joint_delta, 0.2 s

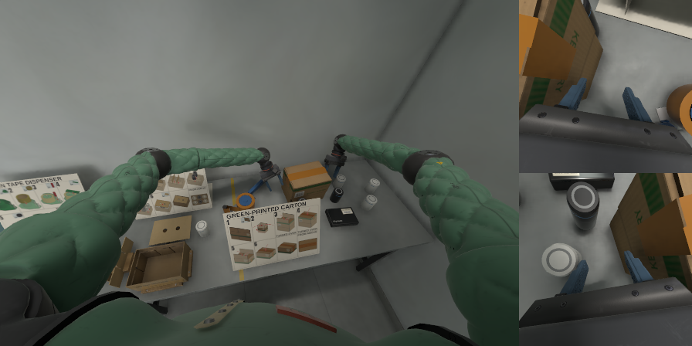R joints 71 28 -105 41 112 -87 -6, 890 -363 878, -47 16 -87, -20 94 28, 66. L joints 65 23 -96 75 102 -60 -114, 778 -36 877, -26 -42 -87, -43 86 -28, 66. Torso joints 917. Base. Camera 149 4 1675, 67 6 -74, 9 -100 0

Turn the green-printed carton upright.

R500493502501496498500500 L499493502497496504514500 B500500500
